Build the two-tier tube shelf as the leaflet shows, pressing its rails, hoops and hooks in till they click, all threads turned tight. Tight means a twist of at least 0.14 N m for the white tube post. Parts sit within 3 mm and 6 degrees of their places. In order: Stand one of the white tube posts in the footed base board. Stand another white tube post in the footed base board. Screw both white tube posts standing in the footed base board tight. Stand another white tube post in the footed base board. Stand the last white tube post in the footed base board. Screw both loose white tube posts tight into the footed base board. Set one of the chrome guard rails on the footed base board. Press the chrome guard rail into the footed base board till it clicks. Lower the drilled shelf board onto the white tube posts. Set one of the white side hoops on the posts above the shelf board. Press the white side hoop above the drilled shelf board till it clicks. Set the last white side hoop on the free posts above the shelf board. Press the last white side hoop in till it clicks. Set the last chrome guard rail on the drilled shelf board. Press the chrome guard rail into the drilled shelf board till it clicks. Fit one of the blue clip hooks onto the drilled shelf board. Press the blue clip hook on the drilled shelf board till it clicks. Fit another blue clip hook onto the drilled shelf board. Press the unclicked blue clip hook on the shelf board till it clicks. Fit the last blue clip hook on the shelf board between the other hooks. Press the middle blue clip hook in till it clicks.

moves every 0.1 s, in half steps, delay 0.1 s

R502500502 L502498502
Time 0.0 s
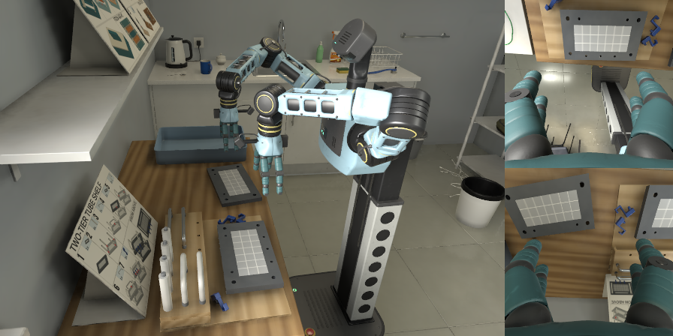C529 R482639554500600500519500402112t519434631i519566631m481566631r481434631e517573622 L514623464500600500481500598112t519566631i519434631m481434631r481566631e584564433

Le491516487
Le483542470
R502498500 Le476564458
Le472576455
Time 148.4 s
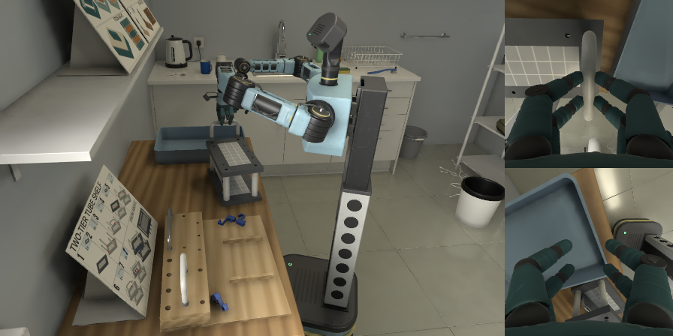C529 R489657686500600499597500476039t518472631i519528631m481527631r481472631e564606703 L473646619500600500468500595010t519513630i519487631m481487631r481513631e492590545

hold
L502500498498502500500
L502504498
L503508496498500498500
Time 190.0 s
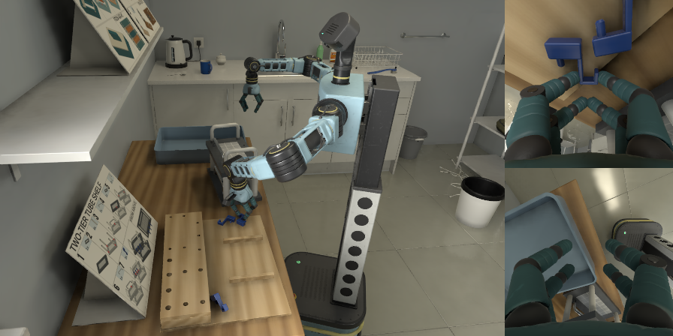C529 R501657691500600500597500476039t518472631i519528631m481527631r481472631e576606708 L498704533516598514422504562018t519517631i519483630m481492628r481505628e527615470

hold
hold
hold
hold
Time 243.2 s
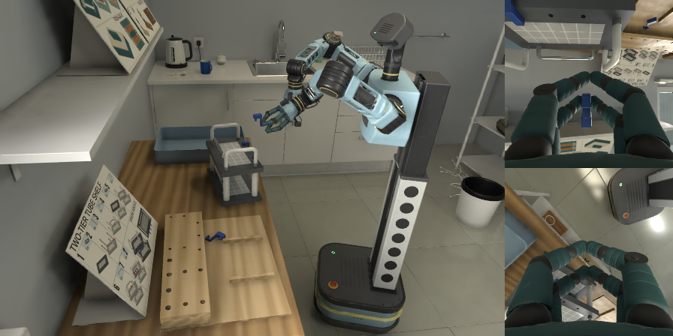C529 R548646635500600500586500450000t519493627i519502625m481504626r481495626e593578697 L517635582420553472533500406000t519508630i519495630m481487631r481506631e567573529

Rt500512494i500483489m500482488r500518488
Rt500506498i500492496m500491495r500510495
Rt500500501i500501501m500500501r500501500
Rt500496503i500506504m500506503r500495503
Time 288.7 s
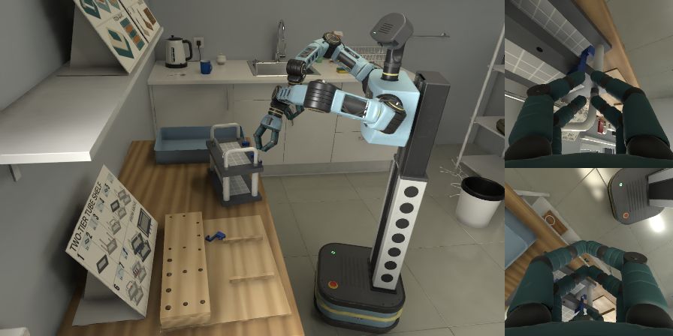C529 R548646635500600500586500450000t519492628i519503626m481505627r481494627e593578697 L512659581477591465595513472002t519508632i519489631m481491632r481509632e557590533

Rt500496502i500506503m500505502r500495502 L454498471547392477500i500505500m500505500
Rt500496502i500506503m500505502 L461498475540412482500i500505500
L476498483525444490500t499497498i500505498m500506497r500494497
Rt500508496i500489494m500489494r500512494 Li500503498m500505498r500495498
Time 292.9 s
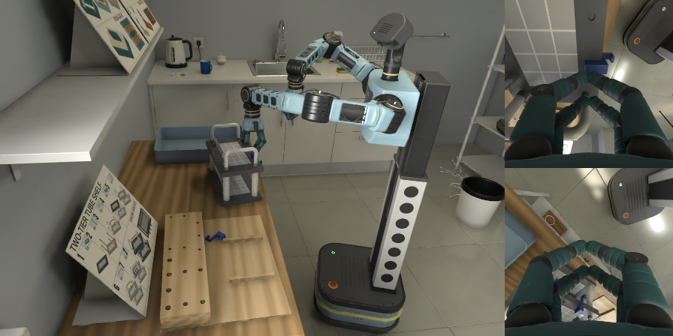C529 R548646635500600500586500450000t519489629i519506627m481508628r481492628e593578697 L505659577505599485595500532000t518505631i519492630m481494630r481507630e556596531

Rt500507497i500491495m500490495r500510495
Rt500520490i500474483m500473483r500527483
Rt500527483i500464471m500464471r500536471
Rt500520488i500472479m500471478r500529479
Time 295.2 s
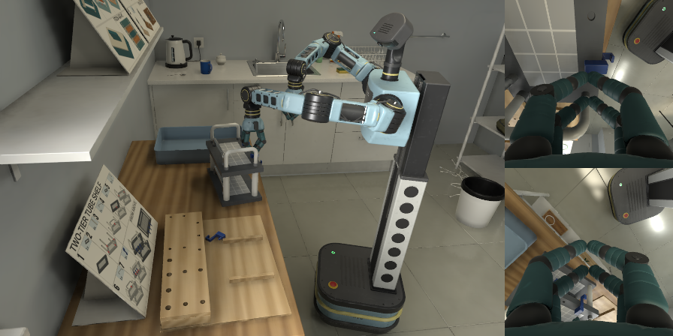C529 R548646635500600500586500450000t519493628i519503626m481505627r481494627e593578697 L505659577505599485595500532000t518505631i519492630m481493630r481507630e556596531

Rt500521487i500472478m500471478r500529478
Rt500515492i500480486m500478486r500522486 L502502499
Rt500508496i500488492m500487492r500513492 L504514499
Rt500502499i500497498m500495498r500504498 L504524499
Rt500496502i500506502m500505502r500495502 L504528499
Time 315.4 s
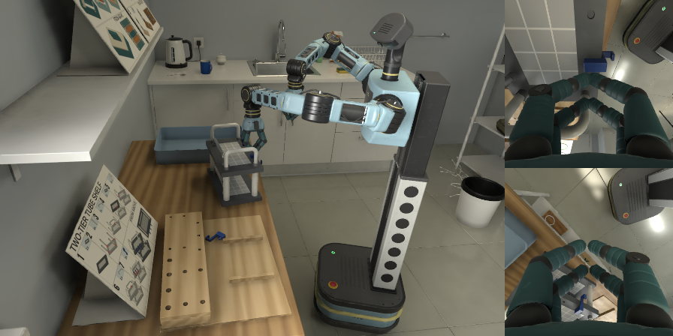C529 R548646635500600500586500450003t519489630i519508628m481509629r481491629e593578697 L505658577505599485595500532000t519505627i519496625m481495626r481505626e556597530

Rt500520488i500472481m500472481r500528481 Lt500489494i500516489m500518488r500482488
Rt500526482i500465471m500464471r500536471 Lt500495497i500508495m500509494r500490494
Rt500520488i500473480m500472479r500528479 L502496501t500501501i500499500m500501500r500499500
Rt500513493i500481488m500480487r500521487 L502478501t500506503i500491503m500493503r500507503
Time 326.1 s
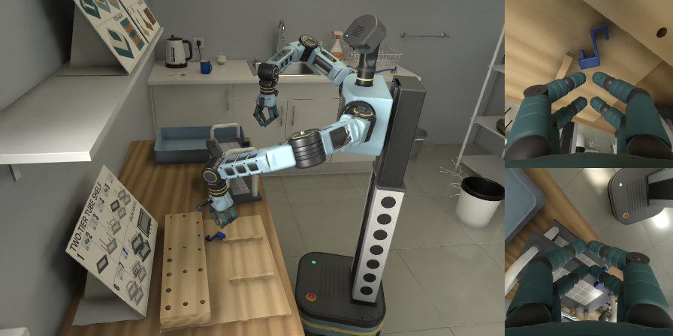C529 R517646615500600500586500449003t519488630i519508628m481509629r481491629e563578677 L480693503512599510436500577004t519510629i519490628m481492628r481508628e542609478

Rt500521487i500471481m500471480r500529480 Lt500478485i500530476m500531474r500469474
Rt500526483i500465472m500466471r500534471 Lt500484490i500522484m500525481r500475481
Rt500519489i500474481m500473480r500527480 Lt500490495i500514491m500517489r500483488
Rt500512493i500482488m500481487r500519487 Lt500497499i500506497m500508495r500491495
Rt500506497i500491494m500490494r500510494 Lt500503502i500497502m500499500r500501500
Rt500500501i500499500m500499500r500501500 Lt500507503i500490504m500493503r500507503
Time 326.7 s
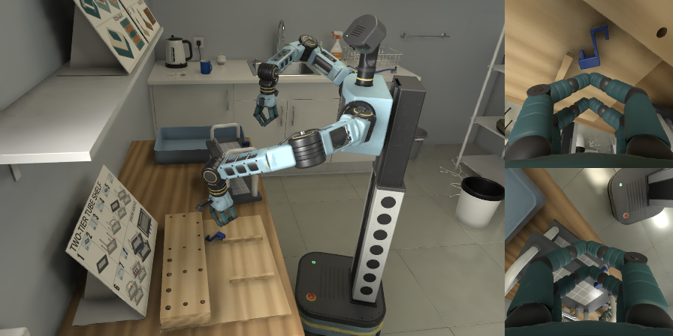C529 R517646615500600500586500449000t519493628i519503626m481505626r481495627e563578677 L480693503512599510436500577000t519507628i519495625m481494626r481506626e542609478

Rt500496503i500506503m500506503r500495503
Rt500496502i500506503r500495502 Lt500497499i500503499m500505498r500494498
Lt500483491i500523487m500524486r500476486
Rt500512494i500485491m500484491r500516491 Lt500473483i500536473m500536472r500464471
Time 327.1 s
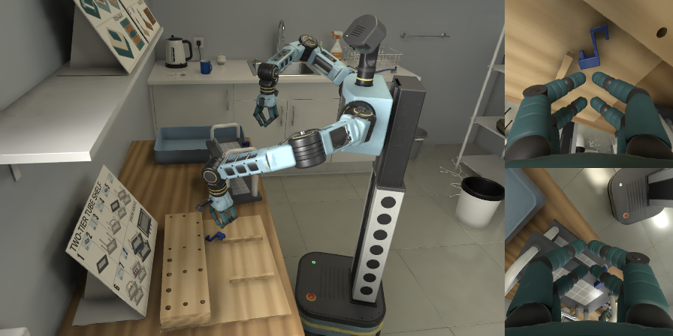C529 R517646615500600500586500449003t519489630i519508628m481509629r481490629e563578677 L480693503512599510436500577001t519509629i519491627m481493627r481507627e542609478

Rt500523486i500469477m500468477r500532477 Lt500479486i500529477m500531475r500469474
Rt500525483i500467472m500466471r500534472 Lt500486491i500521485m500524483r500476482
Rt500517489i500476482m500475481r500525482 Lt500491495i500513492m500516490r500484490
Rt500511494i500484490m500483489r500517489 Lt500498499i500504498m500507496r500492496
Rt500504498i500492496m500492495r500508495 Lt500504502i500495502m500498501r500501501
Rt500498501i500502501m500501500r500499500 Lt500507503i500490504m500493503r500506503
Rt500495503i500507503m500505503r500494503
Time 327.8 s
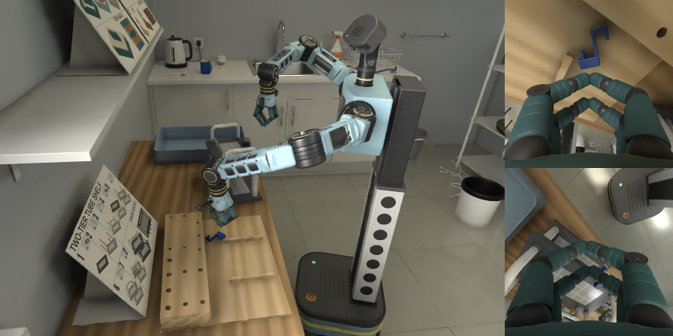C529 R517646615500600500586500449000t519492628i519503626m481505627r481495626e563578677 L480693503512599510436500577000t519508628i519494625m481494627r481506627e542609478

Rt500496502 Lt500492496i500510495m500512493r500488493
Rt500503499i500496499m500497499r500503499 Lt500478487i500529481m500529479r500471479
Rt500517491i500477487m500478486r500522487 Lt500474483i500535473m500535472r500466471
Rt500526483i500465473m500465472r500535472 Lt500482489i500526481m500529479r500472478
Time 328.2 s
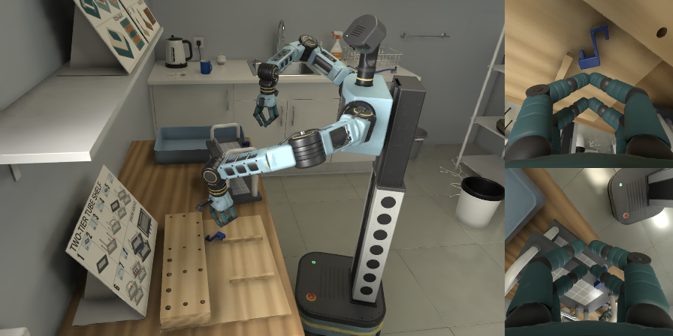C529 R517646615500600500586500449000t519491629i519505627m481507628r481492628e563578677 L480693503512599510436500577000t519505626i519495625m481495626r481505626e542609478

Rt500521486i500471476m500471476r500529476 Lt500488494i500518489m500521487r500479486
Rt500515491i500479485m500478485r500521485 Lt500494498i500510495m500513493r500487493
Rt500509496i500487492m500487492r500513492 Lt500500501i500501500m500504498r500496498
Rt500503499i500496498m500496498r500504498 Lt500506503i500492504m500495503r500505503
Rt500496502i500506502m500505502r500495502 Lt500506503i500491504m500494503r500506503
Rt500496502i500506503m500506503r500494503 Lr500505502
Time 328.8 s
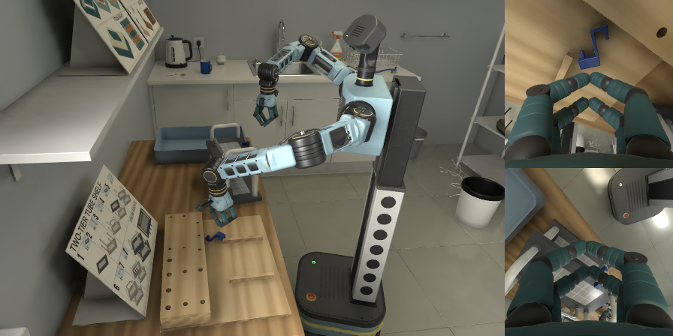C529 R517646615500600500586500449000t519492628i519503626m481506627r481494627e563578677 L480693503512599510436500577001t519509629i519492627m481492628r481508628e542609478

Ri500505502m500504502 Lt500490494i500514492m500515491r500485491
Rt500504498i500495498m500494498r500506498 Lt500477486i500531479m500531478r500469478
Rt500517491i500477486m500476486r500524486 Lt500475483i500535473m500533472r500466472
Rt500526483i500465472m500464472r500536472 Lt500482489i500526481m500528478r500472478
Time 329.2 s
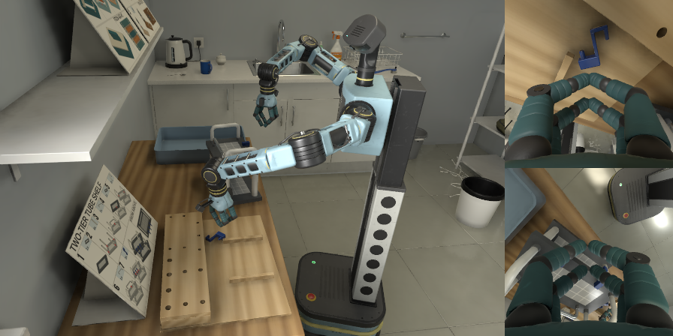C529 R517646615500600500586500449000t519491629i519505627m481507628r481493628e563578677 L480693503512599510436500577000t519505626i519496625m481495626r481505626e542609478

Rt500521486i500471476m500470476r500530476 Lt500488493i500518488m500520486r500479486
Rt500515491i500479485m500478484r500523484 Lt500494497i500510494m500512492r500488492
Rt500509496i500487492m500486491r500514491 Lt500500501i500501499m500503498r500496498
Rt500502499i500496498m500495497r500505497 Lt500506503i500491504m500494503r500506503
Rt500496502i500505502m500504502r500496502 Lt500506503i500491504m500493503r500507503
Rt500495502i500506502m500505502r500495502 Lt500501500i500498501m500500501r500501500
Rt500497502i500505502r500496502 Lt500487493i500519489m500519488r500481488
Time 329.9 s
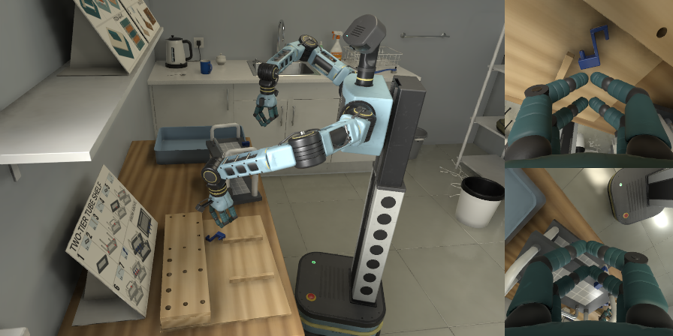C529 R517646615500600500586500449000t519490629i519505627m481507628r481492628e563578677 L480693503512599510436500577006t519511630i519489628m481490628r481510628e542609478

Rt500507498i500492497m500491496r500509496 Lt500476484i500533475m500534474r500466474
Rt500520489i500474484m500474483r500526483 Lt500479486i500530477m500531475r500469475
Rt500527482i500465471m500464471r500536471 Lt500486492i500520486m500522484r500478484
Rt500520487i500472478m500471478r500529478 Lt500492496i500512493m500515491r500486491
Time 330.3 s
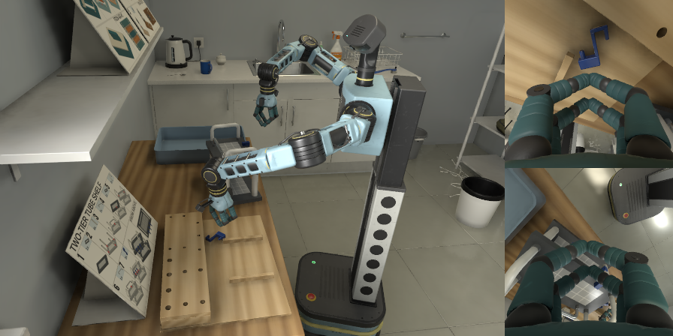C529 R517646615500600500586500449000t519493628i519503626m481505627r481494627e563578677 L480693503512599510436500577000t519505626i519496624m481495626r481505625e542609478

Rt500514492i500480486m500479486r500521486 Lt500499500i500503499m500506497r500494497
Rt500507496i500488493m500488493r500513493 Lt500505503i500494503m500497502r500503502
Rt500501499i500497498m500497498r500504498 L502502501t500507503i500490504m500493503r500507503
Rt500495502i500506503m500505502r500495502 L501516502498500499500i500492504r500506503
Ri500506503r500495502 L501528502496500499500t500490496i500512494m500514493r500486493
L503534503t500477487i500531480m500531479r500469479
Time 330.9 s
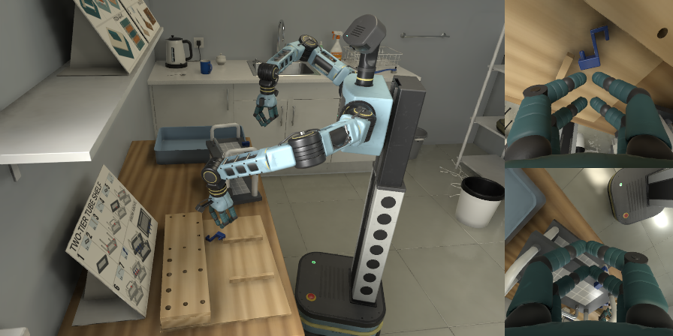C529 R517646615500600500586500449000t519491629i519504626m481507627r481493627e563578677 L480694503512599510436500577008t519512630i519488628m481490628r481510628e542609479

Rt500512494i500485491m500484491r500516491 L505532503t500474483i500535473m500534472r500465472
Rt500523486i500469477m500469478r500531478 L505528503t500482489i500525482m500528479r500472479
Rt500525483i500467472m500467472r500534472 L507524506t500489493i500517488m500520486r500480486
Rt500517490i500476482m500475482r500525482 L509516513t500495497i500509495m500512493r500488493
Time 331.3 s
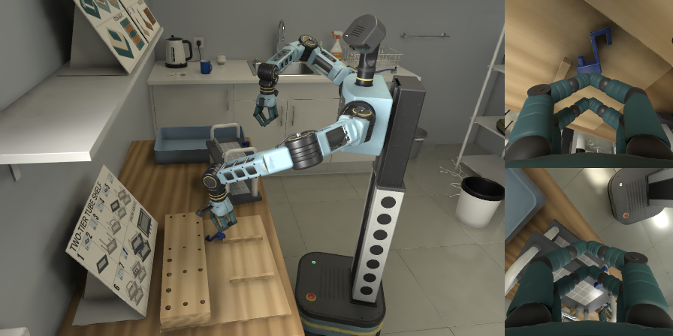C529 R517646615500600500586500449000t519493627i519503626m481504626r481495626e563578677 L481700503513599509436502577000t519505627i519496625m481495626r481505626e540611481

Rt500511494i500484489m500483489r500517489 L512506524t500501501i500501500m500503499r500497499
Rt500504498i500492495m500492495r500509495 L515500531t500507503i500490504m500493503r500506503
Rt500498502i500502501m500501501r500500501 L516500535r500506503
Rt500495503i500506503m500506503r500495503 L516500535t499500500i500502499m500504498r500496498
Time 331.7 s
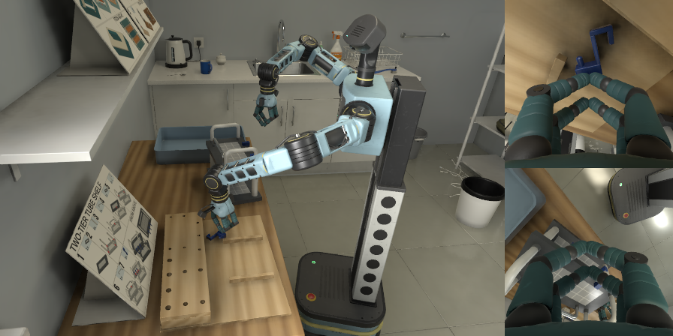C529 R518645615500600500586500449000t519492628i519503626m481505627r481494627e563578677 L482701507512599508436501577001t519508628i519491627m481492628r481508628e540611481

Ri500506503r500495502 L516502535t500487493i500522487m500523486r500477485
Rt500505498i500494498m500495497r500505497 L516500535t500477485i500535473m500535472r500465471
Rt500518490i500476485m500476484r500523484 L516498535t500480487i500529477m500531474r500469474
Rt500527482i500465471m500464471r500535471 L516498535t500487492i500521485m500523483r500477483
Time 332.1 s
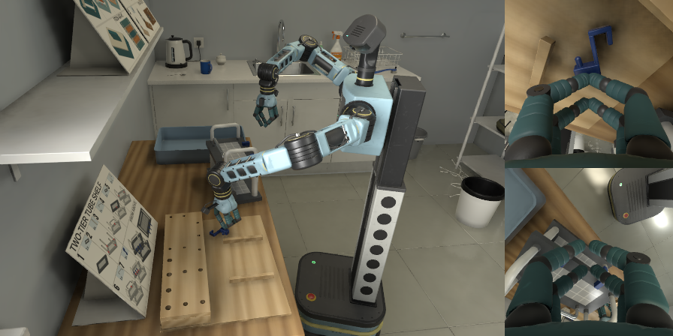C529 R517646615500600500586500449000t519492629i519505627m481507627r481493627e563578677 L484701512512599508436502577000t518505626i519496625m481495626r481505626e540611481

Rt500521487i500472477m500471478r500528478 L514496533t500493496i500513492m500515490r500485490
Rt500514492i500480486m500479486r500520487 L511494521t500499500i500504498m500507496r500493496
Rt500508496i500488493m500488493r500512493 L507488512t500505502i500495502m500497501r500502501
Rt500501499i500497498m500497498r500503498 L503478505t500507504i500490504m500493503r500507503
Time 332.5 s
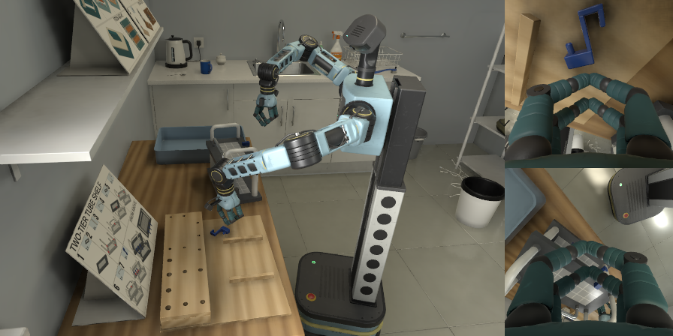C529 R517646615500600500586500449000t519493628i519503626m481505626r481495626e563578677 L486701517512599508436501577000t518507627i519495625m481494626r481506626e540611481

Rt500495502i500506503m500506503r500494503 L501466502t500507503m500493503r500507503
Ri500506503 L502460501t500512503i500486504m500487504r500513504
Rt500497502 L504462501t500523503i500476504m500475504r500525504
Rt500511495i500485492m500484492r500516492 L504474501t500528501i500471502m500469502r500531502
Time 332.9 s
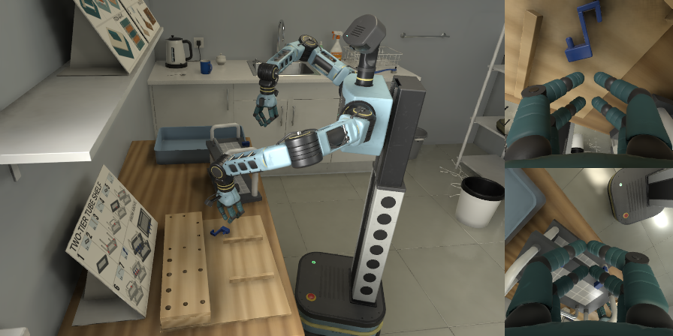C529 R517646615500600500586500449003t519488629i519507628m481509628r481490628e563578677 L486696517512599509436501577020t518518631i519482630m481484630r481516630e541609480

Rt500523486i500469477m500468477r500532477
Rt500525483i500467471m500466471r500534472 Lm500487499r500513499
Rt500517490i500476482m500475482r500525482 Lt500503499i500496500
Rt500511494i500484489m500483489r500517489 Li500499500m500499500
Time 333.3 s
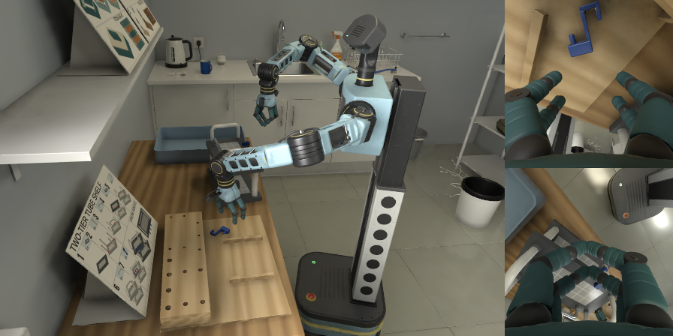C529 R517646615500600500586500449000t519493627i519502626m481504626r481495626e563578677 L486694517513599509436501577068t518542632i519458631m481458631r481542632e541608479

Rt500504498i500493495m500492495r500508495 Lt500499500r500499500
Rt500498502i500502501m500501501r500499501 Li500501500m500501500
Rt500495503i500506503m500506503r500494503
Ri500506503
Rt500506497i500493496m500493496r500507496 Lm500501500
Rt500519489i500475483m500475483r500525483 Lt500499500i500501500r500499500
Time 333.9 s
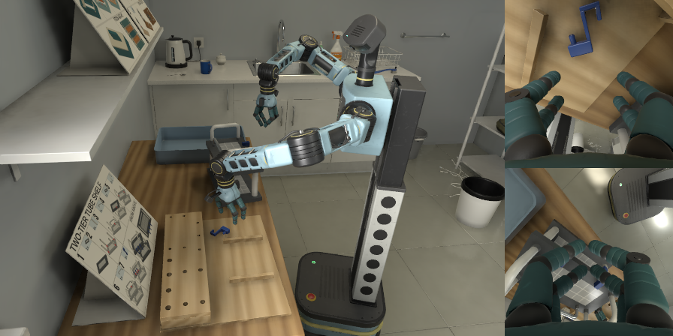C529 R517646615500600500586500449001t519490629i519507628m481508628r481491628e563578677 L486694517513599509436501577068t518542631i519458631m481458631r481542631e541608479

Rt500526482i500465471m500465470r500535471 Lm500501500
Rt500520488i500473479m500472479r500528479 Lm500501500
Rt500513493i500481487m500480487r500520487
Rt500507497i500489494m500489494r500511494
Rt500501500i500498499m500498499r500502499
Rt500495502i500506503m500506503r500494503
Ri500506503
hold
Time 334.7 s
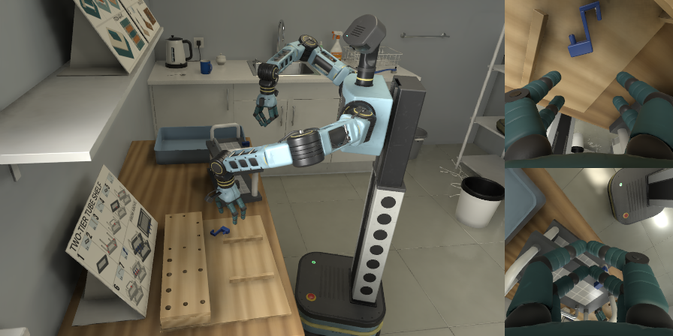C529 R517646615500600500586500449000t519490629i519506627m481508628r481492627e563578677 L486694517513599509436501577067t518541631i519458631m481458631r481542631e541608479

Rt500508497i500489495m500489495r500511495
Rt500520489i500473482m500472482r500528482
Rt500526483i500465471m500464471r500536471
Rt500520488i500473479m500472479r500528479
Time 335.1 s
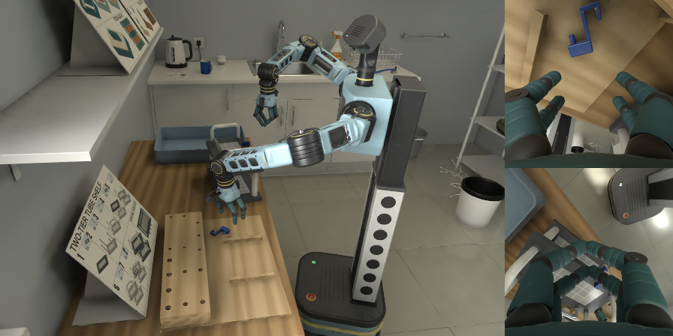C529 R517646615500600500586500449000t519492628i519503626m481506627r481494627e563578677 L486694517513599509436501577067t518541631i519458631m481458631r481542631e541608479

Rt500513493i500481487m500480486r500520487
Rt500507497i500489494m500488493r500512494
Rt500501500i500498499m500497499r500502499
Rt500496503i500506503m500505503r500495503
Rt500496502m500505502r500495502
hold
Rt500508496i500489494m500488494r500511494
Rt500520488i500473481m500472481r500528481
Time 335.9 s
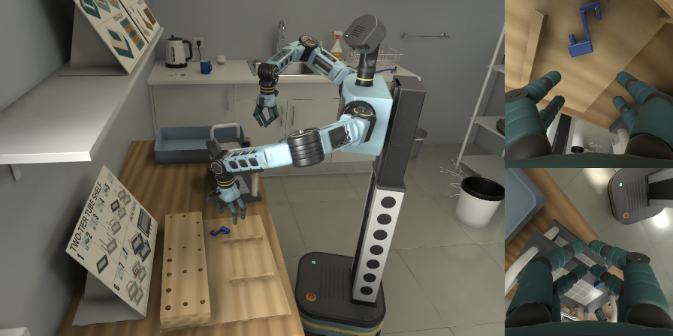C529 R517646615500600500586500449000t519490629i519506628m481508628r481492628e563578677 L486694517513599509436501577067t518541631i519458631m481458631r481542631e541608479

Rt500526482i500465471m500464471r500536471
Rt500522486i500471476m500469475r500531476
Rt500515491i500478485m500477484r500523484
Rt500509495i500486491m500485490r500515491
Rt500503499i500495498m500494497r500506497
Rt500497502i500504502m500503502r500497502
Rt500496502i500506503m500505502r500495502
hold
Rt500505498i500494497m500492497r500507497
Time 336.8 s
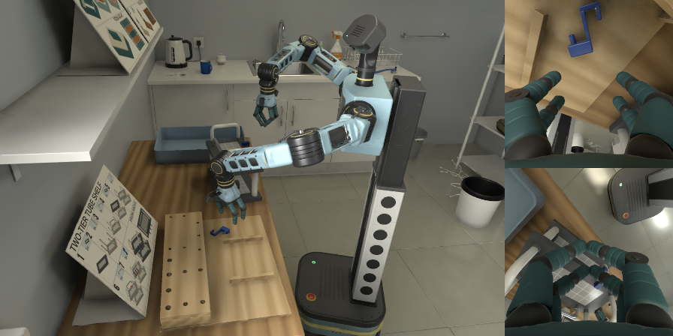C529 R517646615500600500586500449001t519489630i519507628m481509628r481492628e563578677 L486694517513599509436501577067t518541631i519458631m481458631r481542631e541608479

Rt500518491i500476485m500475485r500524485
Rt500526483i500465471m500464471r500536472
Rt500521486i500471477m500470476r500530477
Rt500514491i500480485m500478484r500522485
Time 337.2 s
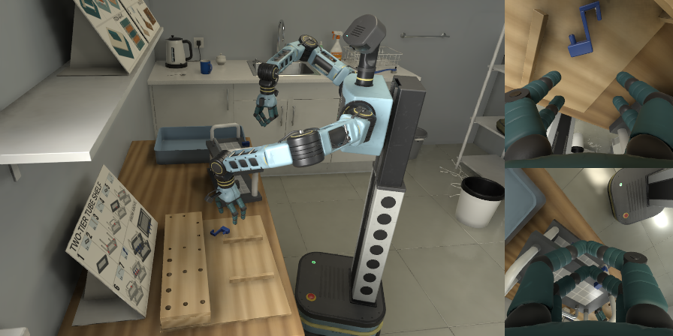C529 R517646615500600500586500449000t519492628i519503626m481506627r481494627e563578677 L486694517513599509436501577067t518541631i519458631m481458631r481542631e541608479

Rt500508496i500488492m500486491r500513492
Rt500502499i500497498m500495497r500504497
Rt500496502i500506503m500505502r500495502
Rt500495502i500506503r500495502
Rt500497502
Rt500510495i500486492m500485492r500514492
Rt500522487i500470479m500470479r500530480
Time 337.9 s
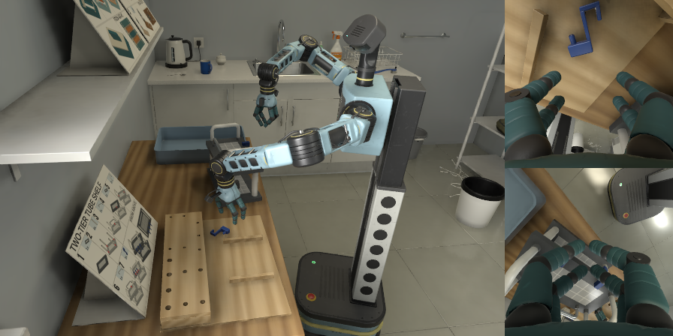C529 R517646615500600500586500449003t519488630i519508628m481509629r481491628e563578677 L486694517513599509436501577067t518541631i519458631m481458631r481542631e541608479

Rt500525483i500466471m500466471r500534472
Rt500519488i500473479m500472478r500528479
Rt500513493i500481487m500479486r500520487
Rt500507497i500489494m500488493r500512493
Rt500501500i500498499m500497498r500503499
Rt500495503i500507503m500505503r500494503
Rt500495502m500505502
hold
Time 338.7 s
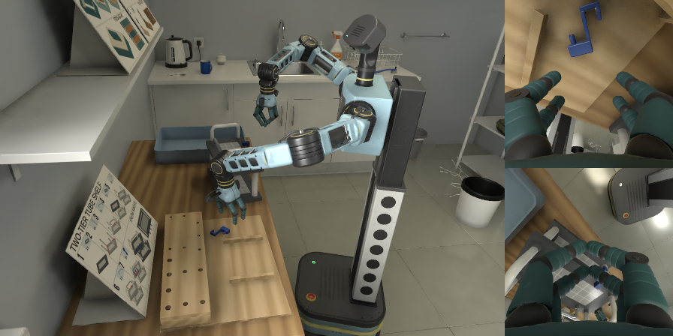C529 R517646615500600500586500449002t519489630i519507628m481509629r481491628e563578677 L486694517513599509436501577067t518541631i519458631m481458631r481542631e541608479

Rt500509495i500488493m500487493r500513493
Rt500522488i500471481m500471480r500529480
Rt500526483i500465472m500465471r500535471
Rt500518490i500475482m500473481r500527481
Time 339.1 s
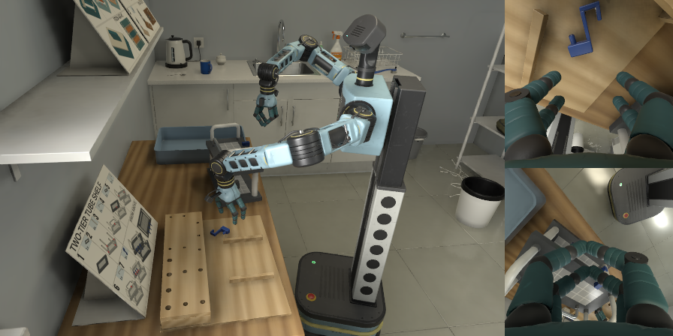C529 R517646615500600500586500449000t519492628i519503626m481505627r481494627e563578677 L486694517513599509436501577067t518541631i519458631m481458631r481542631e541608479

Rt500512494i500483490m500481489r500518489
Rt500506498i500492496m500490495r500510495
Rt500500501i500501501m500499500r500501500
Rt500496502i500506503m500505502r500495502
Ri500506502
Rt500501499i500499499m500498499r500502499
Rt500515492i500480488m500479488r500520488
Rt500525484i500467474m500466474r500534474
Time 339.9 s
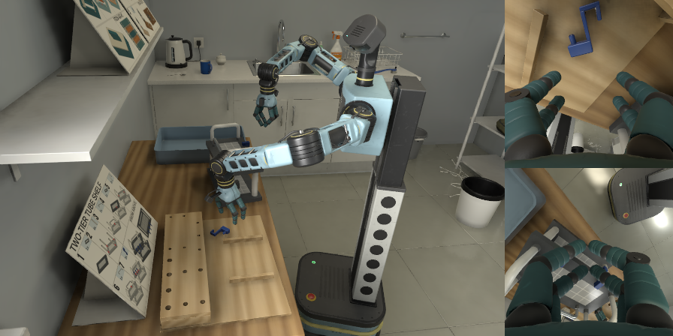C529 R517646615500600500586500449000t519490629i519506627m481507628r481493628e563578677 L486694517513599509436501577067t518541631i519458631m481458631r481542631e541608479

Rt500521486r500531476
Rt500515491i500479484m500477483r500523484
Rt500509496i500487492m500485491r500514491
Rt500502499i500496498m500494497r500506497
Rt500496502i500505502m500504501r500496501
Rt500495502i500507503m500506502r500495502
hold
Rt500508496i500489494m500488494r500512494
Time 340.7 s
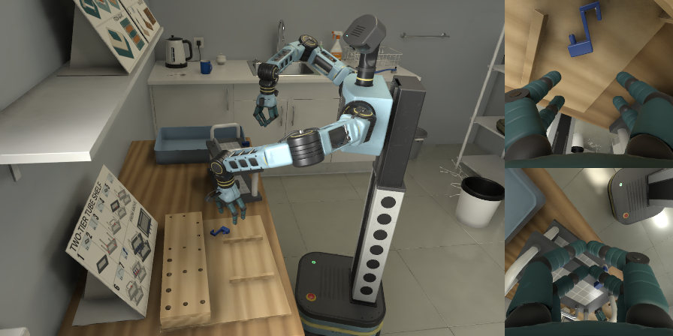C529 R517646615500600500586500449003t519488629i519507628m481509628r481491628e563578677 L486694517513599509436501577067t518541631i519458631m481458631r481542631e541608479

Rt500521488i500472481m500471481r500528481
Rt500526483i500465472m500465472r500535472
Rt500519489i500474481m500473480r500527480
Rt500513494i500483489m500481488r500519488
Rt500506497i500491495m500489494r500510494
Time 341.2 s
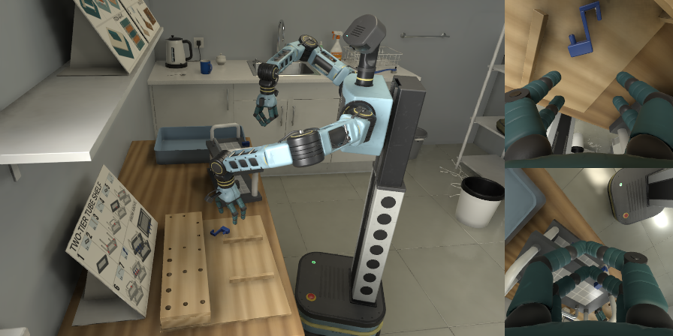C529 R517646615500600500586500449000t519491628i519503626m481505627r481494627e563578677 L486694517513599509436501577067t518541631i519458631m481458631r481542631e541608479

Rt500500501i500500501m500498500r500501500
Rt500496503i500507504m500505503r500495503
Rt500496502m500505502
Rt500501499i500499499m500498499r500502499
Rt500515492i500480487m500480487r500520487
Rt500525484i500467473m500466473r500534474
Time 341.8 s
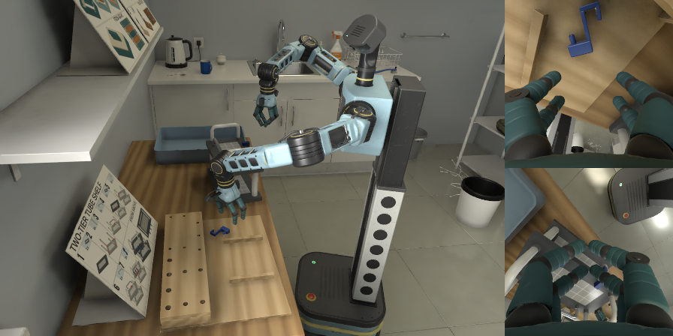C529 R517646615500600500586500449000t519492628i519504626m481506627r481494627e563578677 L486694517513599509436501577067t518541631i519458631m481458631r481542631e541608479

Rt500521487i500471477m500470476r500530477
Rt500514492i500480485m500478485r500522485
Rt500508496i500488493m500486492r500513492
Rt500502500i500497499m500495498r500505498
Rt500495502i500506503m500505502r500495502
Rt500495503i500507503m500506503r500494503
Rt500496502i500505502m500504502
Rt500511494i500485491m500484491r500515491
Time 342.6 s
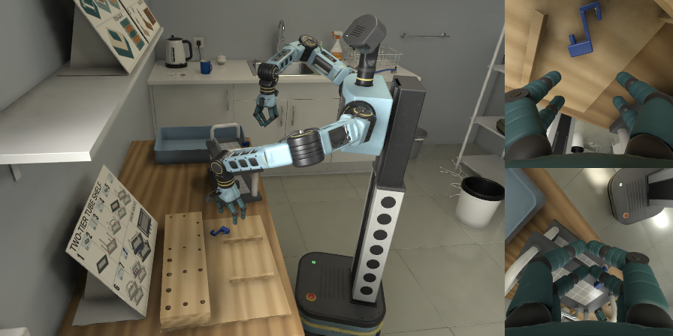C529 R517646615500600500586500449004t519488630i519508628m481509629r481490628e563578677 L486694517513599509436501577067t518541631i519458631m481458631r481542631e541608479

Rt500524486i500469478m500468477r500532478
Rt500526483i500466472m500466471r500534472
Rt500518490i500476483m500475482r500525482
Rt500512494i500484490m500483489r500517489
Rt500505498i500493497m500492496r500508496
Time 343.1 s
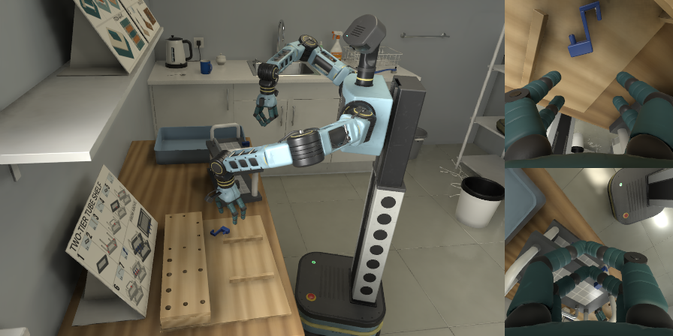C529 R517646615500600500586500449000t519491629i519503626m481506627r481494627e563578677 L486694517513599509436501577067t518541631i519458631m481458631r481542631e541608479

Rt500499501i500502501m500501500r500499500
Rt500496502i500507503m500506503r500494503
hold
Ri500504502
Rt500511494i500484491m500483491r500517491
Rt500523486i500469477m500468476r500532477
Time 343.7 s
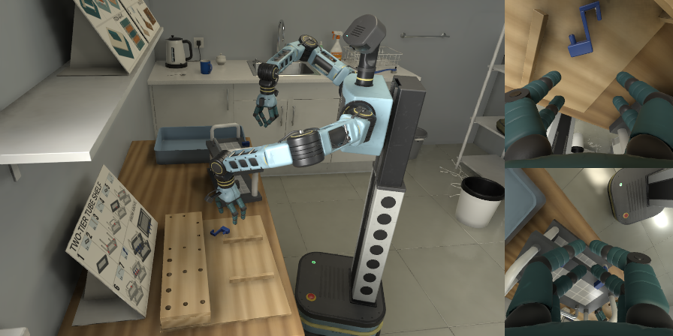C529 R517646615500600500586500449000t519491629i519505627m481507628r481492628e563578677 L486694517513599509436501577067t518541631i519458631m481458631r481542631e541608479

Rt500525484i500467472m500466471r500534472
Rt500517490i500476482m500475481r500525481
Rt500511494i500484490m500483489r500517489
Rt500505498i500493496m500492495r500508495
Rt500498501i500502501m500501500r500499500
Rt500495503i500507503m500506503r500494503
hold
Rt500504499i500494498m500495498r500505498
